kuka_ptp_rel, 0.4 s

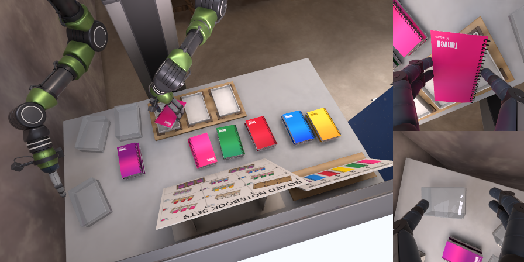R joints 32 -12 112 34 -55 111, 468 -421 160, 30 -29 -91, -91 -37 -19, 102, tips 0 -60 146, 12 59 147, -12 59 146. L joints -39 -14 111 32 -92 88, 301 -8 102, 17 3 -99, -65 -75 -14, 78, tips 0 47 145, 12 -47 147, -12 -48 147. Torso joints 760. Base. Camera 755 26 881, -40 6 -91, 27 96 -6

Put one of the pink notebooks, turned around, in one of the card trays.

R: PTP_REL {A1 -0.02, A2 0.06, A3 -0.08, A4 -0.03, A5 0.01, A6 0.03}
R: GRIP(102.2)
L: PTP_REL {A1 -9.05, A2 -7.23, A3 3.00, A4 -9.21, A5 26.70, A6 26.75}
L: GRIP(62.9)
